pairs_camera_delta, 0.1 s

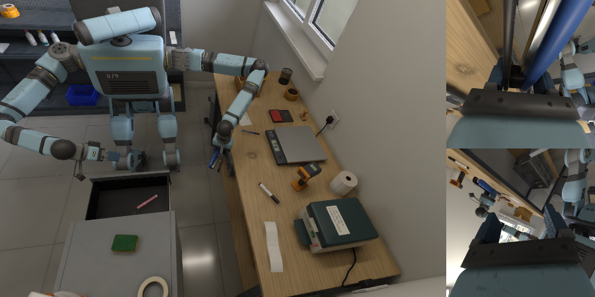R -473 31 930, 62 16 77, -77 -5 64, 80. L -8 16 1134, -10 61 79, -95 -30 11, 50. Camera 1207, 11 -61 -79

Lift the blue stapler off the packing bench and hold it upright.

R: position x=-7 y=+12 z=+3 rotation rx=+6.1 ry=+5.1 rz=+2.0 | L: position x=-46 y=+13 z=-21 rotation rx=-0.8 ry=+4.9 rz=+6.3 grip=-10
